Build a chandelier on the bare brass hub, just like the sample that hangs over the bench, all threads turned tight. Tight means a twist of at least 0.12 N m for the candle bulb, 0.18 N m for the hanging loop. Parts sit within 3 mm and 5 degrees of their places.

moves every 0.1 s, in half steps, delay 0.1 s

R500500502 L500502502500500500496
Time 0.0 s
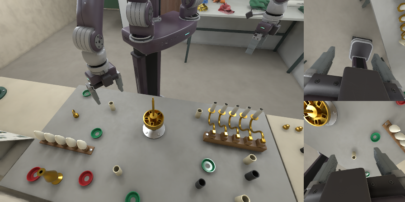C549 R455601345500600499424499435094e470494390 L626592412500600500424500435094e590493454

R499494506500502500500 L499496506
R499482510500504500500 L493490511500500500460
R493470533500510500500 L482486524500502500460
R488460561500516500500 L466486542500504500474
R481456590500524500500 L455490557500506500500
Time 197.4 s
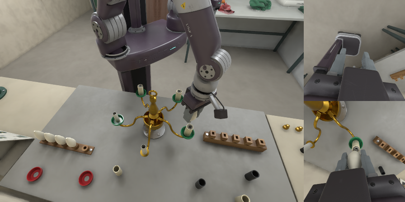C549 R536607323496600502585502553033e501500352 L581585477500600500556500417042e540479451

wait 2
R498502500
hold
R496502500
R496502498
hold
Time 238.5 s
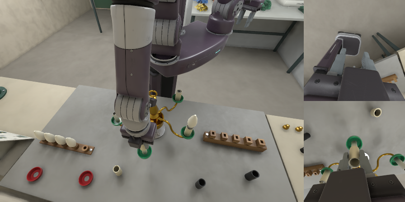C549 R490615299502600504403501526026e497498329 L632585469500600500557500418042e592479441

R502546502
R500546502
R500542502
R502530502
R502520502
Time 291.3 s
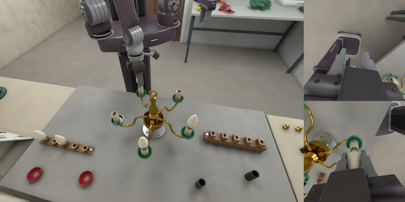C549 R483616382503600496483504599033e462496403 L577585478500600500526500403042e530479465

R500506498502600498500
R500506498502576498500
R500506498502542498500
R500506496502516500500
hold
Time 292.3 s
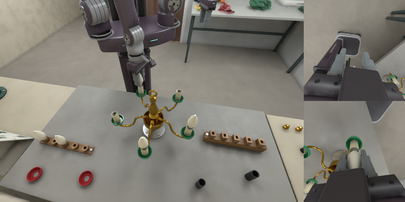C549 R483616382502600496549502587033e462497404 L577585478500600500526500403042e530479465

R498502500
hold
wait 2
R500502500500500500513
hold
R498502500
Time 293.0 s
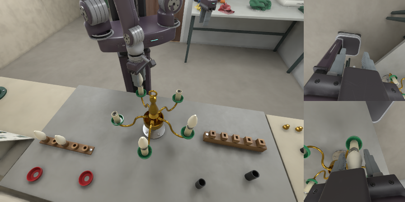C549 R483616382502600496549502587046e462497404 L577585478500600500526500403042e530479465

R498504500500484500500
R498504500500460502500
R498504500500430504500
R498502500500406504500
R498502500500390502500
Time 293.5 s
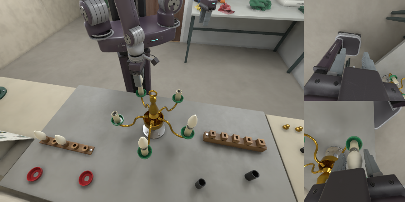C549 R483616382501600497514503599046e462497403 L577585478500600500526500403042e530479465

R498502500500386502500
R498502500498386502500
R498502500498386504500
R498502500500386504500
R498504500500386504500
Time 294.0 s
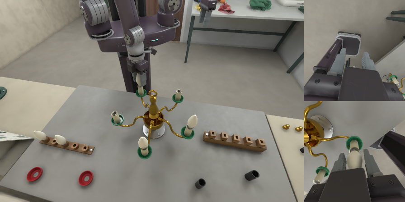C549 R483616382501600496423503564046e463496403 L577585478500600500526500403042e530479465

R500504500500386502500
R500502500500384502500
R498502500498386502500
R498502500498386502500
R498502500498386502500
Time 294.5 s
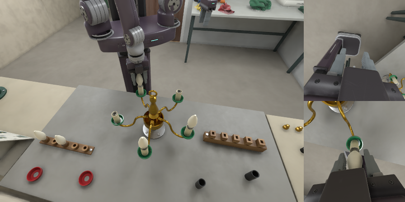C549 R483617382502600497406501467046e463496402 L577585478500600500526500403042e530479465

R498502500498386504500
R498502500498386504500
R498502500500384504500
R498502498500386504500
R498502498498386502500
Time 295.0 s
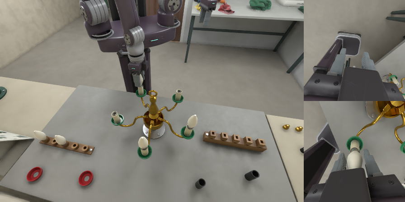C549 R483616382501600497471497404046e464496402 L577585478500600500526500403042e530479465

R498502500498386502500
R498502500498386502500
R500502500498386504500
R498502500498386504500e496498504
R498502500500386502500 Le498498500
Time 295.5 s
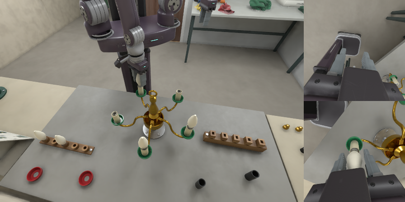C549 R483616382501600497574497433046e465495401 L577585478500600500526500403042e530479465

R498502500500386502500e496498500
R498502500498386502500
R498502500498386502500
R500502500498400502500
R498504500500418502500
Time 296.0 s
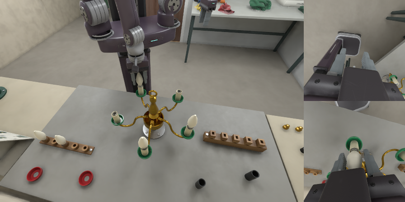C549 R483616382502600497596499529046e464495401 L577585478500600500526500403042e530479465

R498502500500448502500
R498502500500478500500
hold
hold
R498502500500500500483
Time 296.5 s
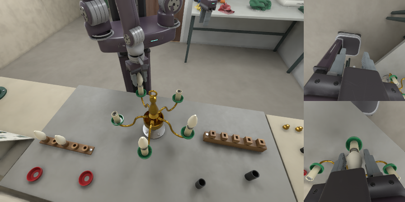C549 R483617382502600497582500557046e465495401 L577585478500600500526500403042e530479465

hold
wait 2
R500502500500500500494
R500502500500516500500
R500502500500542498500
R498502500500570498500
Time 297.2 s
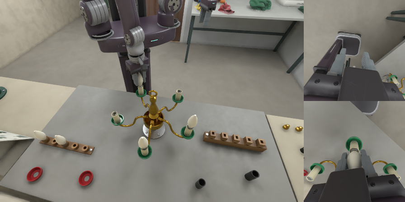C549 R483617382501600497584500554033e465495401 L577585478500600500526500403042e530479465

R498502500500596498500
R498502500500610498500
R498502500502614498500
R498502500502614498500
R498504500502614498500
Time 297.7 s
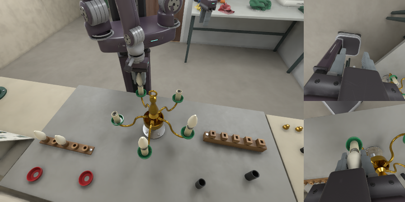C549 R483617382502600497596498474033e464496401 L577585478500600500526500403042e530479465

R498504500502614498500
R498502500502616498500
R498502500504616498500
R498504502504614498500
R496504502502614498500
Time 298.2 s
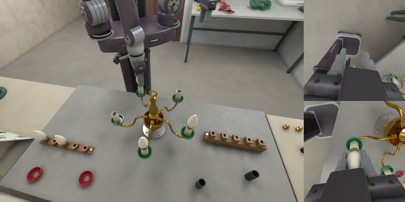C549 R483616382502600496526496404033e464496402 L577585478500600500526500403042e530479465

R496504502502614498500
R498502500504616496500
R498502502504616496500
R498504502502616498500
R498504502502614498500
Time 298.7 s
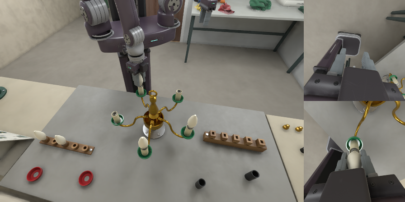C549 R483617382502600496438498421033e463496402 L577585478500600500526500403042e530479465

R498502500502614496500
R498502500502614496500
R498502500502614496500
R500502500502614496500
R500502500502616496500
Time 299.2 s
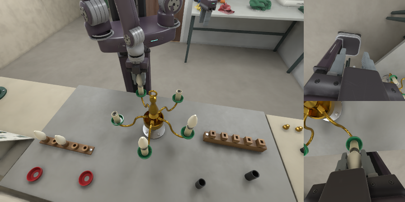C549 R483617382502600497403502523033e463497402 L577585478500600500526500403042e530479465

R498502500502614498500
R498502500502614498500
R498502500500616498500
R498504500500614498500
R498504500502614496500
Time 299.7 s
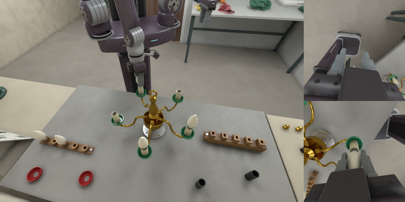C549 R483617382502600497460503592033e463497403 L577585478500600500526500403042e530479465

R498502500502602496500
R498502500502582498500
R500502500502552500500
hold
R498504502500506500500
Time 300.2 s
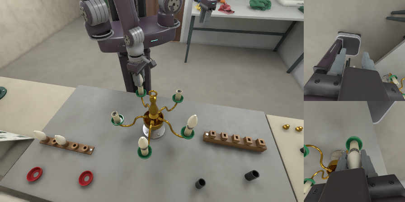C549 R483617382502600497545502589033e462497403 L577585478500600500526500403042e530479465

hold
R498502500
R498502500502500502513
hold
hold
